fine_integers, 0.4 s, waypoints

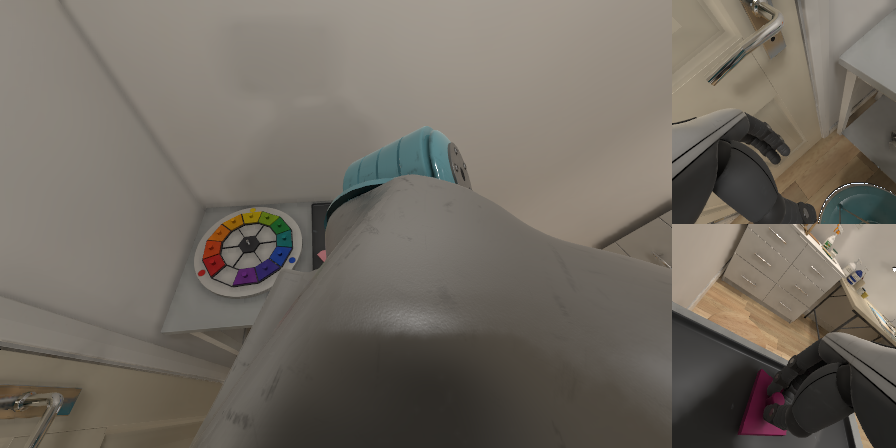R -183 -583 29, 0 0 -100, -100 -1 0, 6, tips 15 33 124, 24 56 125, 6 53 125. L 312 109 172, -37 -30 -88, -87 -22 44, 60, tips 15 -9 124, 21 -84 125, 4 -84 125. Base. Head -73 52. Camera 57 -72 672, 18 -59 -78, -96 -29 0
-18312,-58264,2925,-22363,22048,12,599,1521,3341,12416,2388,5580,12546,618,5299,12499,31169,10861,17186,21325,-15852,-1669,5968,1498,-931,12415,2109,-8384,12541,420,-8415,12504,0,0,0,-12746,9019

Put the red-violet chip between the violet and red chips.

-17650,-57961,6693,-22456,21959,10,0,1621,4441,12116,2288,4980,12346,618,4799,12299,31169,10861,17186,21324,-15852,-1669,6005,1491,-909,12401,2105,-8406,12541,422,-8413,12492,-1,-1,3,-12739,9019
